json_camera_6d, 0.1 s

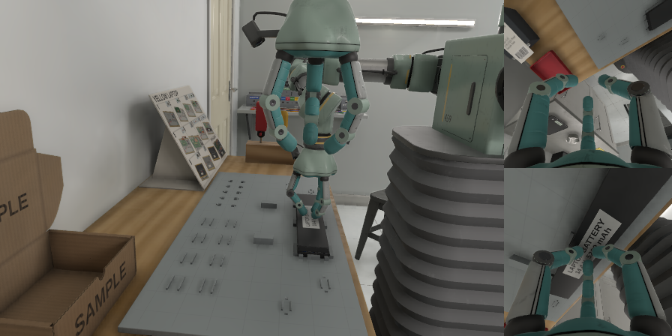R 136 98 875, -3 96 27, 99 6 -9, 16, tips 0 -17 145, 14 8 144, -13 8 145. L 67 -35 443, -3 96 27, 15 -26 95, 37, tips 0 27 147, 22 -13 146, -23 -13 146. Base. Camera 376, 3 -96 -27
{"right": {"position": [0.136, 0.098, 0.875], "rotation": [0.102, -0.270, 0.958, 0.994, 0.061, -0.089], "gripper": 0.016, "thumb": [0.000, -0.017, 0.145], "index": [0.014, 0.008, 0.144], "middle": [-0.013, 0.008, 0.145]}, "left": {"position": [0.067, -0.035, 0.443], "rotation": [-0.988, -0.068, 0.139, 0.152, -0.261, 0.953], "gripper": 0.037, "thumb": [0.000, 0.027, 0.147], "index": [0.022, -0.013, 0.146], "middle": [-0.023, -0.013, 0.146]}, "base": [0.000, 0.000, 0.000]}

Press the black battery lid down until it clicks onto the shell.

{"right": {"position": [0.136, 0.103, 0.877], "rotation": [0.102, -0.269, 0.958, 0.994, 0.061, -0.089], "gripper": 0.025, "thumb": [0.000, -0.020, 0.147], "index": [0.017, 0.010, 0.147], "middle": [-0.018, 0.010, 0.147]}, "left": {"position": [0.067, -0.035, 0.443], "rotation": [-0.988, -0.068, 0.139, 0.152, -0.261, 0.953], "gripper": 0.036, "thumb": [0.000, 0.027, 0.146], "index": [0.022, -0.013, 0.146], "middle": [-0.023, -0.013, 0.146]}, "base": [0.000, 0.000, 0.000]}
